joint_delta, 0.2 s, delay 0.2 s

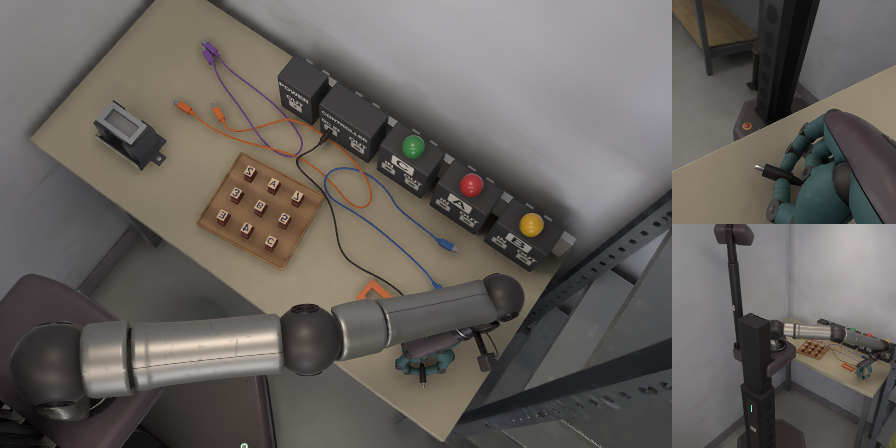R joints 48 96 27 19 140 -111 25, 398 -428 20, -36 -25 -90, -58 82 0, 1, tips 18 34 106, 19 56 109, 7 44 65, -10 42 58, -22 41 53. Torso joints 803. Camera 183 -386 1461, 24 16 -96, 58 -81 0

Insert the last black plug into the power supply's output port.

R512465505545501500512499t501503499i501496498m500500500r500500501l500500500
